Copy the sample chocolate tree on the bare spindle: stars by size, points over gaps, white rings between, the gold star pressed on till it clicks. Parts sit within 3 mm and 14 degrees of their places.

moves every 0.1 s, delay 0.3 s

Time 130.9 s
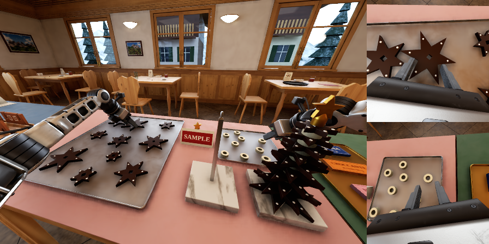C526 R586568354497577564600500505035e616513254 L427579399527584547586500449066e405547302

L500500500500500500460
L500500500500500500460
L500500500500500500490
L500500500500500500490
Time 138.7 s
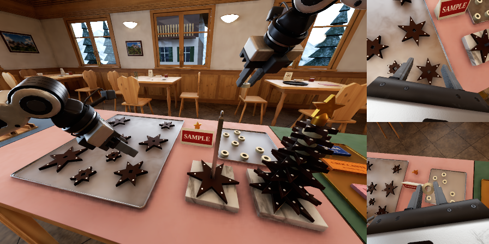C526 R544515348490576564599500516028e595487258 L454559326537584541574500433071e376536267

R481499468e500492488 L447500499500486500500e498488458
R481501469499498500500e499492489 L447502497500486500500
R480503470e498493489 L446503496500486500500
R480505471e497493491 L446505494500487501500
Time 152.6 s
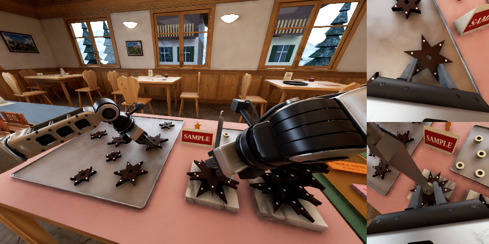C526 R519561312470577556588500547026e596487257 L463578357540584538569500427053e390548288

R500502500500500500514e499501501 L506472495500504500500
R500500500500500500512 L507470493500504500500
L509470492500504500500
L511470491500504500500
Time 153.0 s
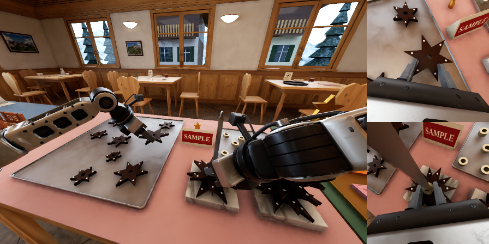C526 R519566312470577556588500547026e595489261 L464568356541584536566500425053e391546290

R501499500 L511471490500504500500
R503492496 L512472489500504500500
R506482491 L513473488500505500500
R509469489 L514474487500505500500
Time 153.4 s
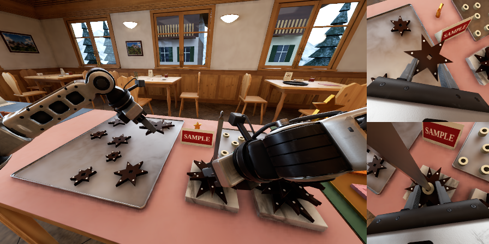C526 R519566312470577556588500547038e595489261 L469554352543584533561500421053e394541295

R511458490500500500497 L515475486500504500500
R511451494 L516475485500504500500
R511448498500499500500e514499471 L517476484500505500500
R512448501e512501478 L517477485500504500500e512485508
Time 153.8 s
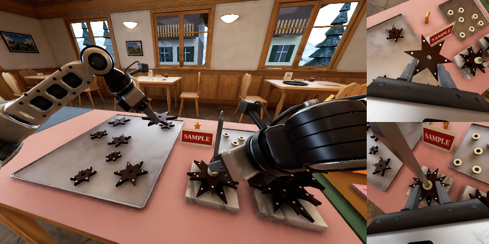C526 R522556308470577557588500547038e599486253 L474544347545584531556500417053e398538298

R513448504500499500500e509502485 L518478484500504500500
R513449508500499500500e505501491 L519479483500505500500
R514450511500499500500e501500496 L519481482500505499500
R516452514e498499500 L519482482500504499500
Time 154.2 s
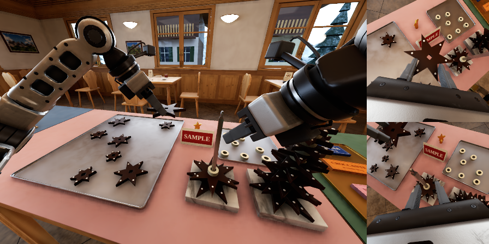C526 R528531308469577556588500548035e606486239 L483532339547584528550501413053e405531303

R517454517500499500500e496497503 L520482481500504500500
R520457521e494496507 L521484481499504500500
R524462526e493497511 L522486481499505500500
R529474532500499500500e494501514 L522488480500505500500
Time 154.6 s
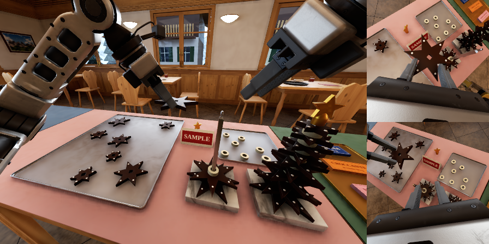C526 R534511313469577556587500549035e606486238 L490525332549584525544501410053e410527306

R532487536 L523489479500504500500
R532506536 L523491479500504500500
R530523534501500499500 L523494479500505500500
R527535530 L522497480500504499500
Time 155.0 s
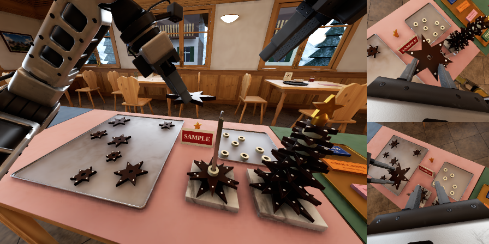C526 R545497325467577555586501550035e604485243 L500519323550584521538500408053e418521309

R523541525501499500500e512518508 L520499481500503499500
R520544522e511518506 L516501485500503500500
R518546520e510519507 L513502488500503500500
R515548518500500500500e510520507 L509502492
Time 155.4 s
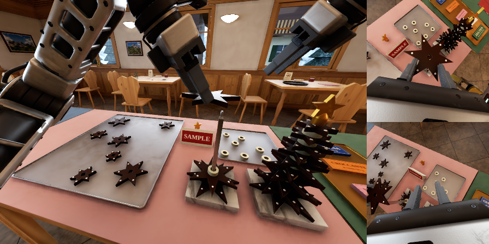C526 R559510341467577555586500551035e607494250 L511516313551584518532500405053e428517311

R513549516500499500500e508520509 L505502495
R512549515e507521508
R511550515500499500500e505520509
R509550515e504520510
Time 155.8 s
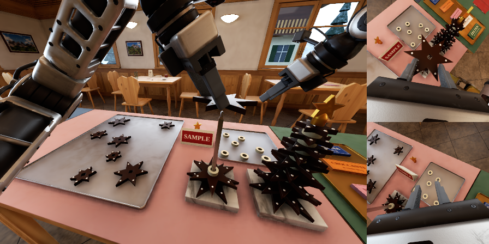C526 R566532349466577554585500552035e612502254 L515517310552584516530500405053e431516311

R507549515e502520512
R504547515e499519513 L501500500
R501542514500499500500e497517513
R499530511 L500500500
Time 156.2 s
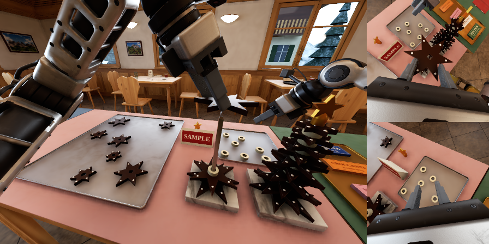C526 R570554356466577554585500553035e613511258 L515518310552584516530500404053e431516311

R498518507
R498508504
hold
hold
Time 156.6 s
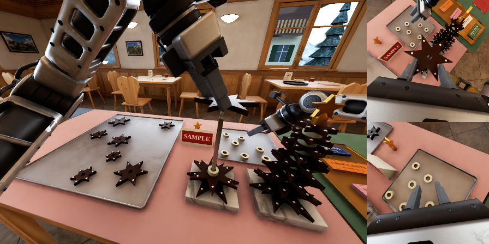C526 R570567360465577554584500554035e612517262 L516518310552584516530500405053e431516311

hold
hold
R497505505 L499506500500499500500
R494512510 L498512500
R491519514 L498515500500499500500
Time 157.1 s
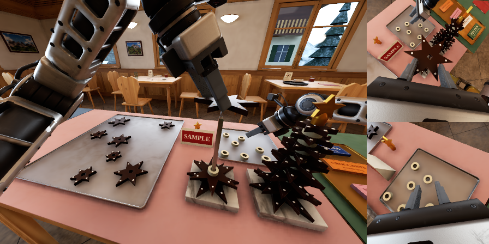C526 R569568361465577554584500554035e612518264 L516518310552584516530500404053e431516311

R490520515 L499516500
R491517512 L500518500
R495511508 L500523500
R498505504 L500534500
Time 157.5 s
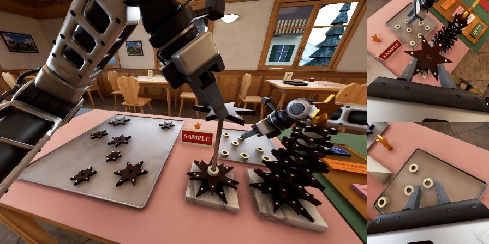C526 R566575366465577554584500554035e608521270 L515524309551584517531500405053e429520312

R499502501501500500465 L499545501
L499551500
L500552500e486528498
R500500500 L500547500
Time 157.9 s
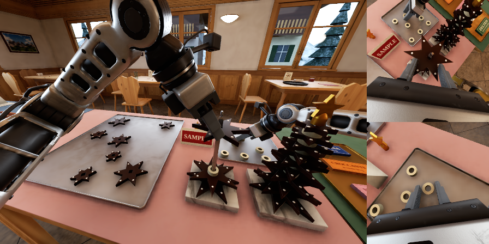C526 R564578369465577554584500554026e606523272 L515539310552584517531500405053e426529313

R500499500 L499539500
R500495500 L499527500
R499489500 L500516500
R499483500e498489499 L500508500
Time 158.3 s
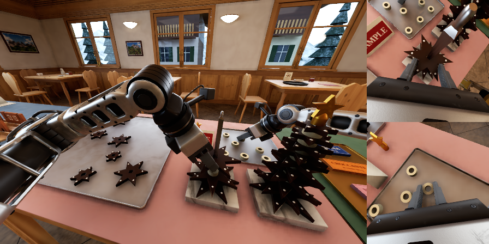C526 R564578369465577554584500554026e606523271 L515559310552584517531500405053e421541311

R499477499 L500503500500500500517
R499471498
R499467498499501500500
R498466497
